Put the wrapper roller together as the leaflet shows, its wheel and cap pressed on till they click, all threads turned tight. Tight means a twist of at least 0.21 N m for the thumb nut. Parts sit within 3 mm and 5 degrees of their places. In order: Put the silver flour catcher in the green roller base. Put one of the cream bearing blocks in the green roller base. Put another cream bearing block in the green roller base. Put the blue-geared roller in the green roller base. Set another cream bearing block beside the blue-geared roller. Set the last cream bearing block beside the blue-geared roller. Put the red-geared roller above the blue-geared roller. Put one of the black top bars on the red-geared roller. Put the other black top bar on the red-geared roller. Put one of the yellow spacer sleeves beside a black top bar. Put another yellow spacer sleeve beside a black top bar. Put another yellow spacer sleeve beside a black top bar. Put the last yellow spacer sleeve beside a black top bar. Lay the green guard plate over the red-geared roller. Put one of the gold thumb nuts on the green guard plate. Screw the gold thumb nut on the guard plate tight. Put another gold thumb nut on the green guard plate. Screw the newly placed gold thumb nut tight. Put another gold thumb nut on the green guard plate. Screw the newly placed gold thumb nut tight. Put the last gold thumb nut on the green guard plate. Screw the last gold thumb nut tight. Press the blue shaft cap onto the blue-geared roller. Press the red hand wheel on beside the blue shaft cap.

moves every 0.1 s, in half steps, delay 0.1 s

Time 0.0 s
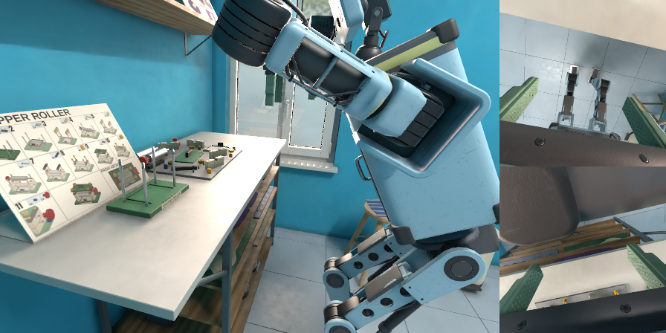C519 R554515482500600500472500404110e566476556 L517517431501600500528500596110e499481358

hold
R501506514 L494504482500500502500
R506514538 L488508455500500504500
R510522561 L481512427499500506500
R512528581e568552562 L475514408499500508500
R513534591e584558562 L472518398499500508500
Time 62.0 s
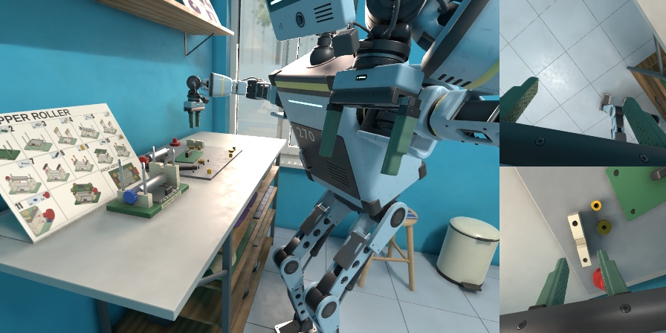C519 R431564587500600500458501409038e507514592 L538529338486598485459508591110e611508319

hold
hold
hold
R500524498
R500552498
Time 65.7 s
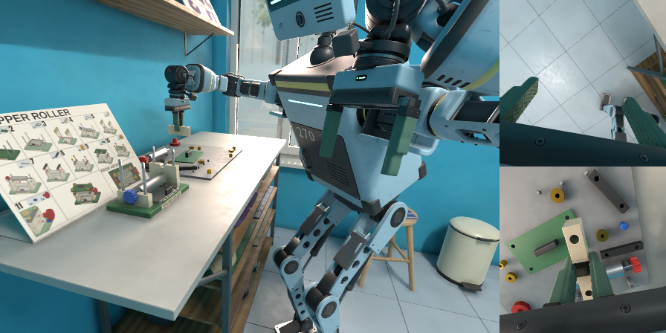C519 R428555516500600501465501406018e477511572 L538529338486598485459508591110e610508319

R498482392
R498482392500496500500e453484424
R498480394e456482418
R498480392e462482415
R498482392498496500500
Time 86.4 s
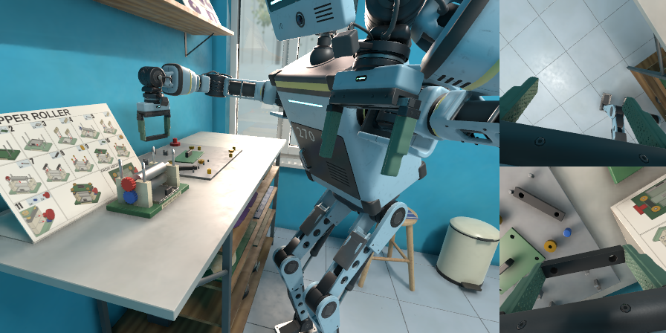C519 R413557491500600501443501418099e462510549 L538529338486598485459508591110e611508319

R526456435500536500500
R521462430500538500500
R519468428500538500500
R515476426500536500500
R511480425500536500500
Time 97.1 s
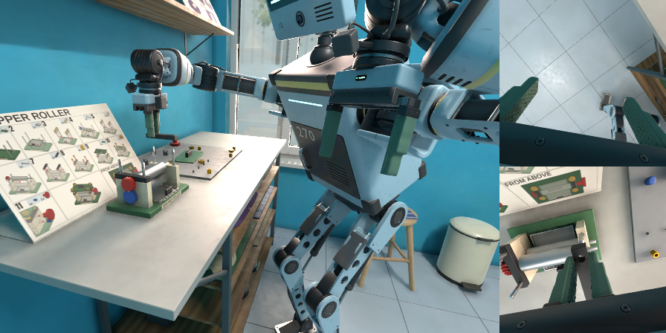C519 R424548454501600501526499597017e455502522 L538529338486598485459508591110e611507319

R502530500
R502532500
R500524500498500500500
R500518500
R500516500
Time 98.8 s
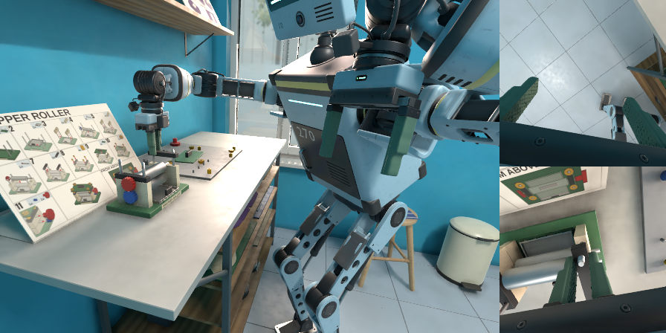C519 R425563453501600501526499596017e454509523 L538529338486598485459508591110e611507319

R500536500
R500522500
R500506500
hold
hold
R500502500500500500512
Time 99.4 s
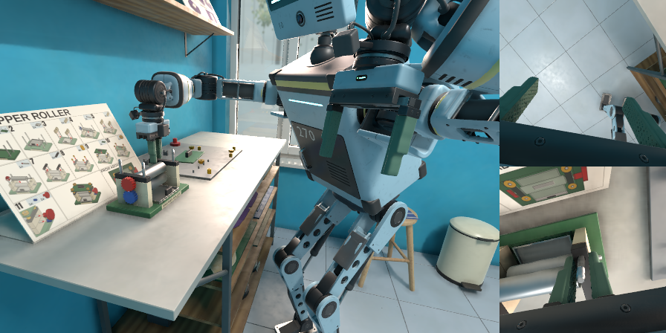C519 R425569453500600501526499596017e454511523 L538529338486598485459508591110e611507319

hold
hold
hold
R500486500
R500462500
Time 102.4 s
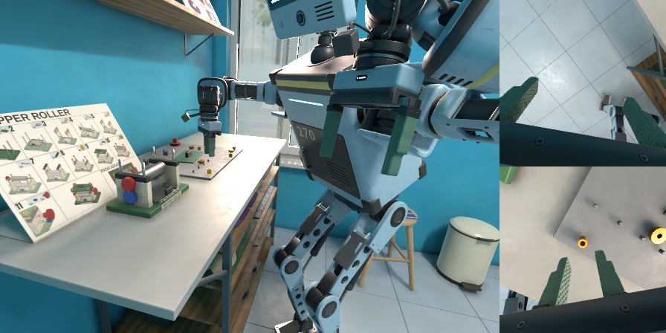C519 R463574489500600501448499585033e471515565 L538529338486598485459508591110e611507319

R498568500e498520496
R500554500e497518494
R500530500e497508494
R500510500e500502500
hold
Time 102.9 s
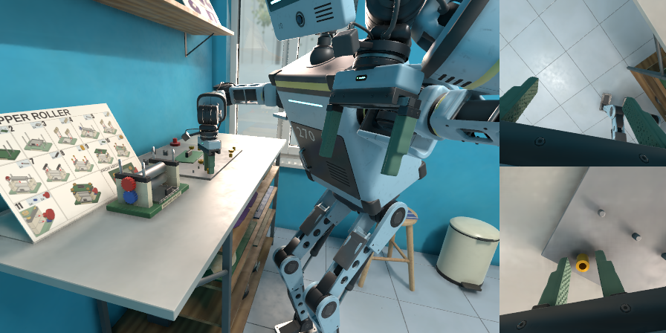C519 R463589489501600501448499585033e470520563 L538529338486598485459508591110e611508319

hold
hold
R500500500500500500467
hold
hold
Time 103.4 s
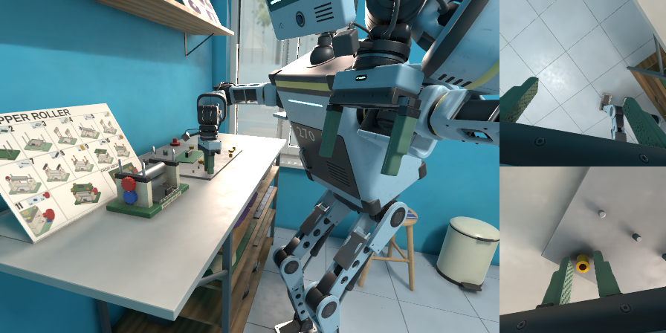C519 R463589489500600501448499585020e470520563 L538529338486598485459508591110e611507319

hold
hold
hold
R500488500
R500466500
R500442498
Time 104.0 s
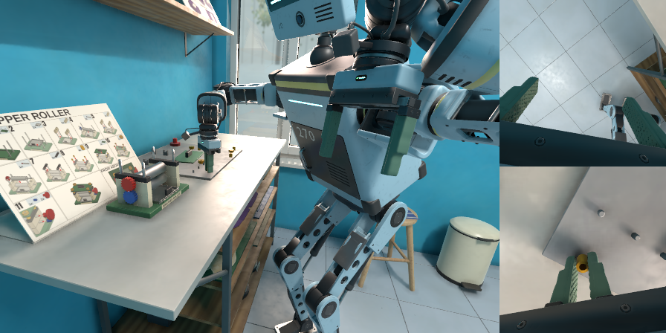C519 R463587489500600501448499585015e470520564 L538529338486598485459508591110e611507319

R497422494
R491418485500494500500
R483430471502484498500
R476442456502474498500e472470456
R471450445500468500500
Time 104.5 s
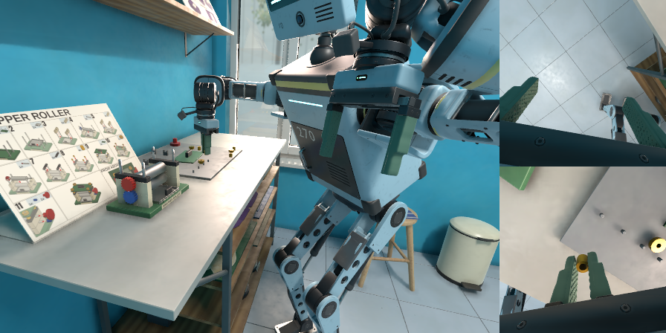C519 R460568485501600501441500581015e468513561 L538529338486598485459508591110e611507319

R468454439498466500500
R466456437500466500500
R464454437500466500500
R466454435498466500500
R466456437498466500500
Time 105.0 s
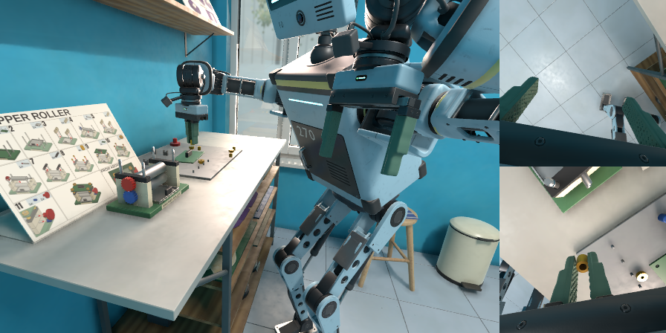C519 R451555468501600501419500558015e460507545 L538529338486598485459508591110e611507319

R466456437500466500500
R466458439500468502500
R468460443500468502500
R474476456498476500500
R483504473498486500500
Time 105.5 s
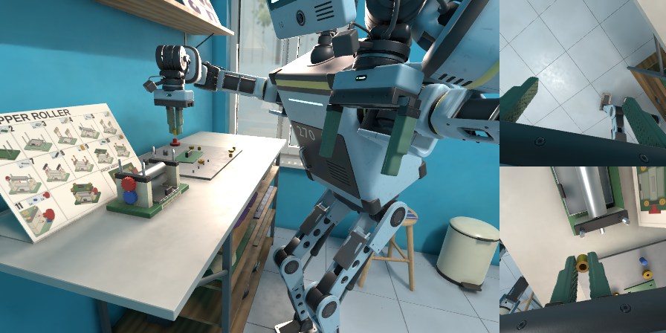C519 R441544452501600501405501531015e456502526 L538529338486598485459508591110e611507319

R493518489500494500500
hold
hold
hold
hold
R500516498500500502500e500500504
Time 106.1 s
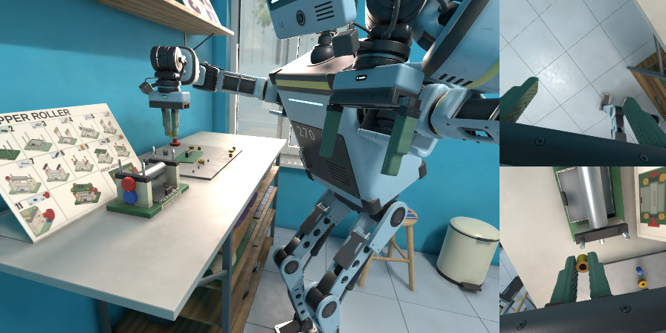C519 R440546449501600501404501527015e455503522 L538529338486598485459508591110e611507319

R502532498
R502538500
R500536500
R498532500
R500522500
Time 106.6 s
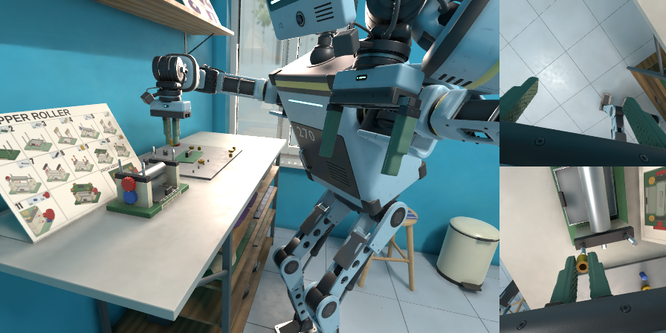C519 R440553449500600501404500526015e455505523 L538529338486598485459508591110e611507319

R500520500
R500522500
R500522500
R500518500
R500510500
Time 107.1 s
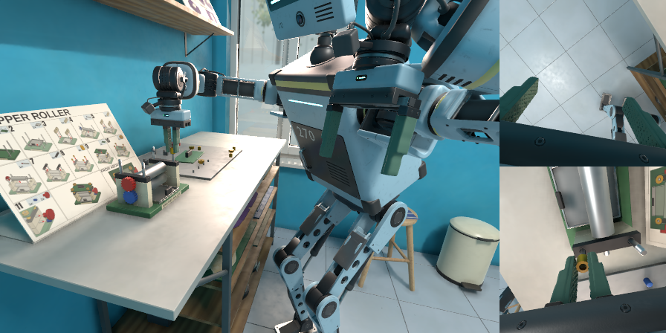C519 R440560449500600501404500526015e454509523 L538529338486598485459508591110e611507319

R500504500
hold
hold
R500508500
R500518500
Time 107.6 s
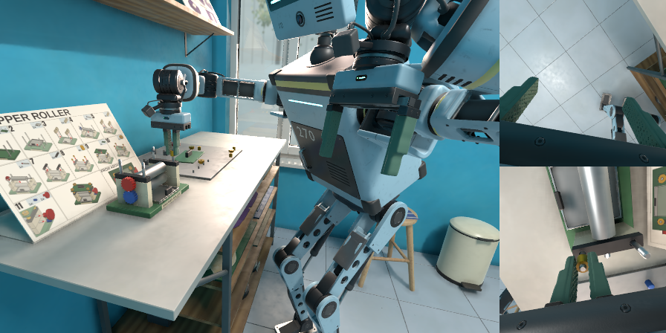C519 R440561449500600501404500526015e454509523 L538529338486598485459508591110e611507319

R500524500
R500522500
R500514500
hold
hold
R500502500500500500512
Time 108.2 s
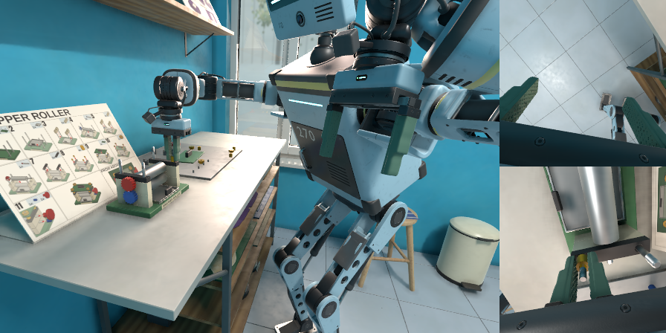C519 R440566449500600501404500526015e454512523 L538529338486598485459508591110e611507319

hold
hold
hold
R500488500
R500464500
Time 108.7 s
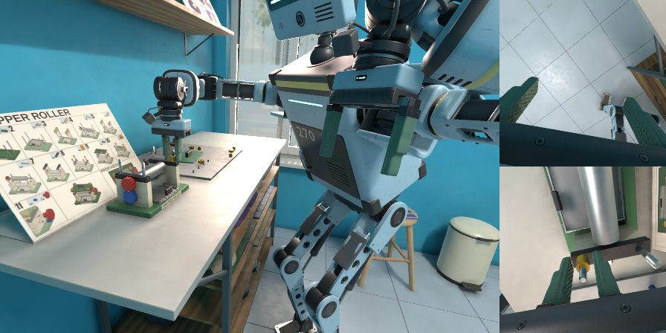C519 R440566449500600501404500526027e454512523 L538529338486598485459508591110e611507319

R500438502
R501420506
R500432526500492500500e506462524
R497462555500478500500
R495492577500470500500
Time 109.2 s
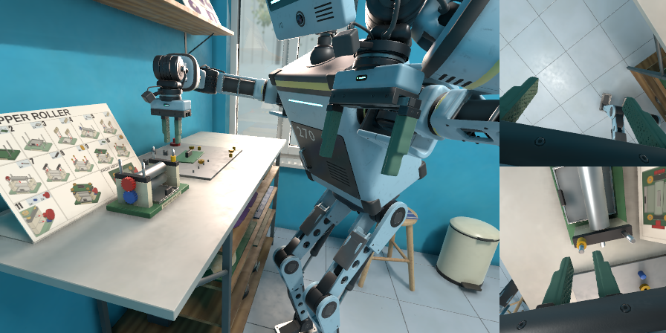C519 R440550451500600501403500524027e455504525 L538529338486598485459508591110e611507319

R497508591500466500500
R497516597500464500503
R495518597500464500500
R495516597502464500500
R495516597502464500500
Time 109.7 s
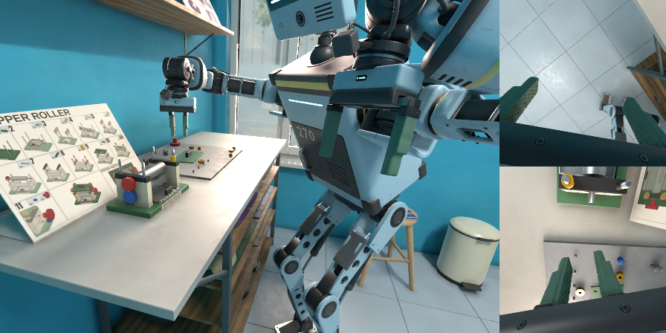C519 R439552476499600500400500492030e461507548 L538529338486598485459508591110e611507319

R497518597500464500500
R497518597500464500500
R495516597502464500500
R495516597502464498500
R495516597500464498500
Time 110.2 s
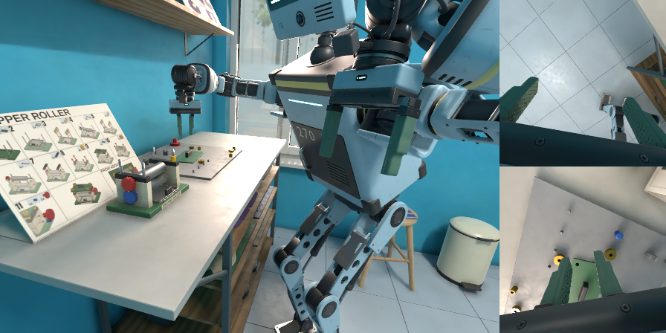C519 R439556502499600501409500460030e474511569 L538529338486598485459508591110e611507319

R495516597500464500500
R497516597502464502503
R497518597502462500500
R495518597500462500500
R495516597500464500500
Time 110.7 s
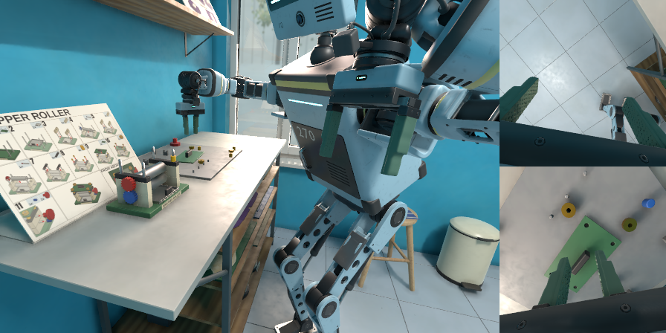C519 R439560526500600501425501434033e491513584 L538529338486598485459508591110e611507319

R495516597502464500500
R495516595502464500500e549504528
R497518595500464500500e546508522 Le498502498
R495516597500464500500e542504518
R495514591500466502500e532502515
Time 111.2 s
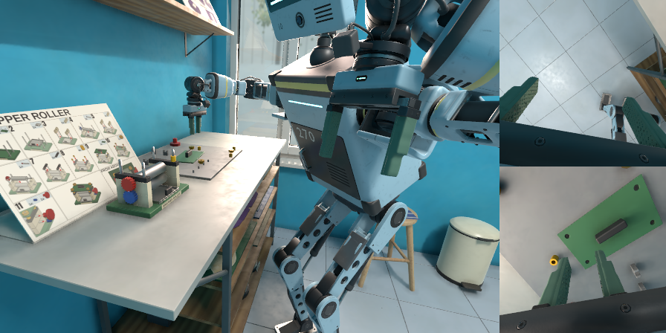C519 R438566555500600501455501411033e505514592 L538529338486598485459508591110e611508319

R497516579502470500500
R499510554502478500500
R498504526
hold
hold
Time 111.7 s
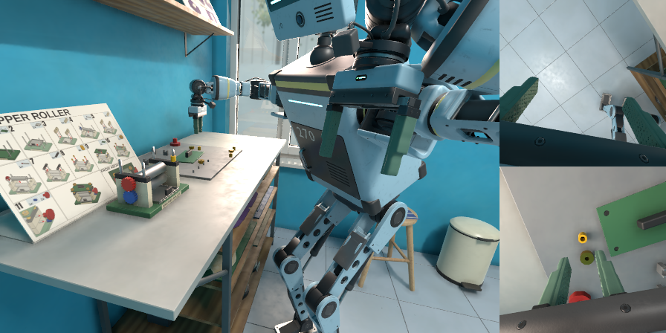C519 R438569573500600501476501403033e511514594 L538529338486598485459508591110e611507319

hold
hold
R504524498
R506550495
R506568497
